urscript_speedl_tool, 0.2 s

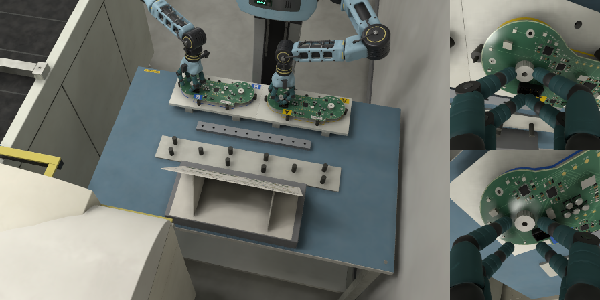R -178 1447 1151, -15 97 -16, 74 0 -67, 29, tips 19 -23 131, 19 23 131, -19 23 131, -19 -22 131. L 182 1447 1068, 1 97 -22, 100 0 3, 17, tips 19 16 130, 19 -17 131, -19 -5 127, -19 6 127. Base. Camera 1526, -2 86 50, 100 3 0

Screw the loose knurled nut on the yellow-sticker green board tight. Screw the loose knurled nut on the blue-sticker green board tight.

speedl(in_tool([0.005, 0.030, -0.010, -0.48, 0.00, -1.99]), a=5) # right
rq_move(190) # right
set_thumb([0.000, 0.000, 0.000]) # right
set_index([0.000, -0.007, 0.000]) # right
set_middle([0.000, 0.000, 0.000]) # right
set_ring([0.000, 0.000, 0.000]) # right
speedl(in_tool([0.000, 0.000, 0.000, 0.00, 0.00, 0.00]), a=5) # left
rq_move(251) # left
set_thumb([0.000, -0.005, -0.005]) # left
set_index([0.000, 0.010, -0.008]) # left
set_middle([0.000, 0.010, -0.007]) # left
set_ring([0.000, -0.012, -0.008]) # left
set_base([0.000, 0.000, 0.00])
